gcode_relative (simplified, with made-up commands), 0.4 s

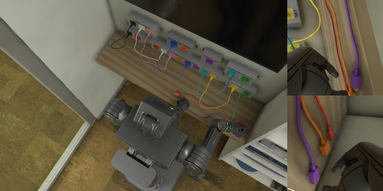R 404 -394 898, -23 -72 -66, 95 -30 -1, 15, tips 13 20 104, 13 59 105, 5 37 62, -8 34 55, -18 33 50. L 407 20 899, 50 57 -65, -75 66 1, 15, tips 12 -20 105, 13 -59 106, 5 -37 63, -8 -34 56, -18 -33 50. Base. Camera -109 -155 2504, 25 24 -94, 53 -85 -7

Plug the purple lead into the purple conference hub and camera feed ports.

T1 G91 G1 X0.1 Y2.5 Z-21.3 A-0.4 B0.1 C-4.7 S15.0
T2 G91 G1 X-0.7 Y0.5 Z-21.2 A0.0 B-0.3 C7.0 S15.6
